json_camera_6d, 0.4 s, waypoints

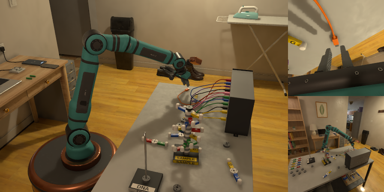R 294 -83 1866, 35 64 68, -65 -36 67, 24. Base. Camera 897, -2 -87 -49
{"arm": {"position": [0.294, -0.083, 1.866], "rotation": [-0.674, 0.680, -0.288, -0.648, -0.358, 0.672], "gripper": 0.024}, "base": [0.000, 0.000, 0.000]}

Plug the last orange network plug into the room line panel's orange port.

{"arm": {"position": [0.301, -0.051, 1.892], "rotation": [-0.676, 0.677, -0.291, -0.648, -0.358, 0.672], "gripper": 0.024}, "base": [0.000, 0.000, 0.000]}
